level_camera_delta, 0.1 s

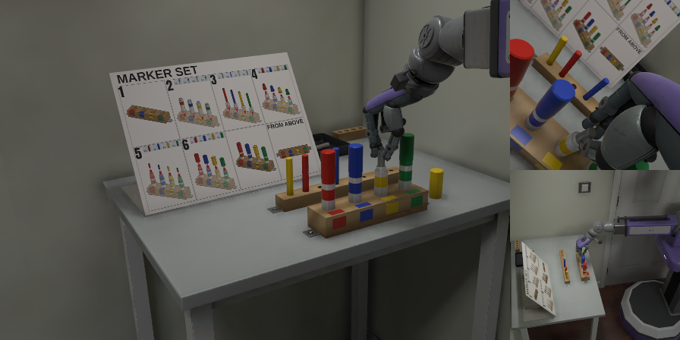R 216 301 926, 0 100 0, -56 0 83, 5, tips 16 36 122, 23 58 122, 7 55 123, -8 30 71, -17 31 63. Base. Camera 425, -2 33 94, 100 5 0

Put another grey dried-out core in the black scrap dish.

R500466500500500500495t500506498i500498500m500496498r500500498l501500500 B500500500
